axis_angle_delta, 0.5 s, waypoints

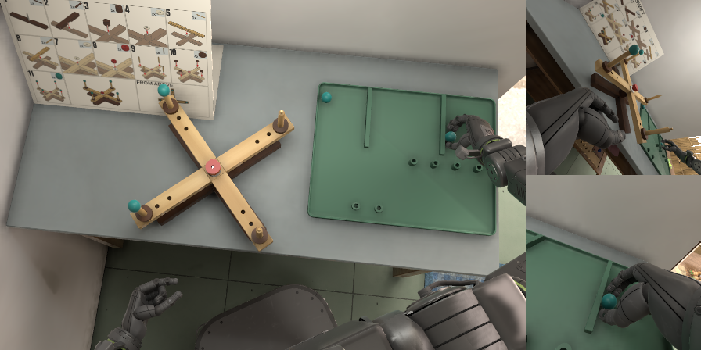R 357 -575 19, 23 26 -94, 77 -64 1, 29, tips 13 19 104, 20 60 105, 5 60 105, -9 34 56, -18 32 50. L 287 109 107, 1 -100 1, -91 0 41, 8, tips 12 -25 105, 13 -54 106, 6 -37 62, -8 -33 55, -18 -33 50. Base. Camera 187 -37 1130, 23 -10 -97, -40 -92 0

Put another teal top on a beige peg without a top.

right position: 0.0 0.0 0.0; rotation: 0.71 0.68 0.18 0.1; gripper: 1.5; thumb: 0.0 0.5 0.0; index: 0.0 -0.6 0.0; middle: 0.0 -0.8 0.0; ring: 0.0 0.0 -0.1; little: 0.0 0.0 0.0
left position: 0.0 0.0 0.0; gripper: 0.8; thumb: 0.0 0.0 0.0; index: -0.1 0.0 0.0; middle: 0.0 0.0 0.0; ring: 0.0 0.0 0.0; little: 0.0 0.0 0.0
base: 0.0 0.0 0.0
